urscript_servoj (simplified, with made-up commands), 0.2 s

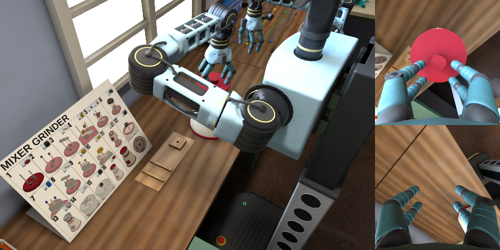R joints 134 92 -124 123 -86 99 66, 364 -380 202, 0 0 -100, -83 56 0, 66, tips 19 -42 131, 19 41 131, -19 41 131, -19 -41 131. L joints 103 14 -85 112 -77 93 -30, 322 -33 240, 2 0 -100, -63 -78 -1, 46, tips 19 33 132, 19 -30 131, -19 -29 131, -19 31 131. Torso joints 668. Base. Camera -69 674 815, 42 -57 -70, -81 -58 0
right: servoj([2.3429, 1.6025, -2.1716, 2.1440, -1.5015, 1.7269, 1.1524])
right: rq_move(104)
right: set_thumb([0.019, -0.042, 0.131])
right: set_index([0.019, 0.041, 0.131])
right: set_middle([-0.019, 0.041, 0.131])
right: set_ring([-0.019, -0.041, 0.131])
left: servoj([1.7912, 0.2390, -1.4773, 1.9503, -1.3375, 1.6210, -0.5190])
left: rq_move(149)
left: set_thumb([0.019, 0.033, 0.132])
left: set_index([0.019, -0.030, 0.131])
left: set_middle([-0.019, -0.029, 0.131])
left: set_ring([-0.019, 0.031, 0.131])
set_torso([0.668])
set_base([0.000, 0.000, 0.0000])

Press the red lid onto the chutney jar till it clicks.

right: servoj([2.3430, 1.6022, -2.1717, 2.1449, -1.5016, 1.7269, 1.1533])
right: rq_move(97)
right: set_thumb([0.019, -0.043, 0.132])
right: set_index([0.019, 0.043, 0.131])
right: set_middle([-0.019, 0.043, 0.131])
right: set_ring([-0.019, -0.043, 0.131])
left: servoj([1.8290, 0.2924, -1.4150, 1.9758, -1.2677, 1.6732, -0.5273])
left: rq_move(70)
left: set_thumb([0.019, 0.054, 0.131])
left: set_index([0.019, -0.053, 0.131])
left: set_middle([-0.019, -0.053, 0.131])
left: set_ring([-0.019, 0.053, 0.131])
